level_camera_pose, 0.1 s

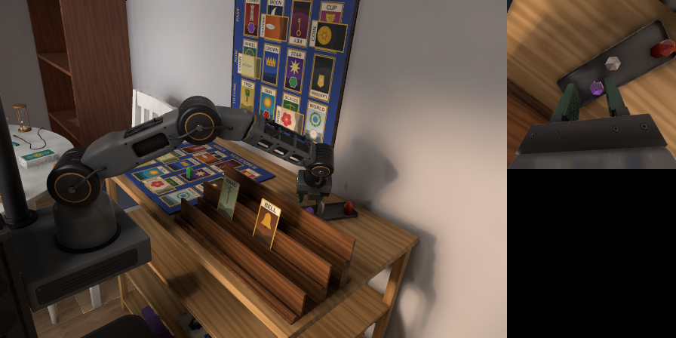R 209 552 971, 3 87 49, 100 0 -6, 42. Base. Camera 635, 3 44 90, 100 -6 0
R552638493503587549600500494042 B500500500

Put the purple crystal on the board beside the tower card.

R554639492504587550600500493042
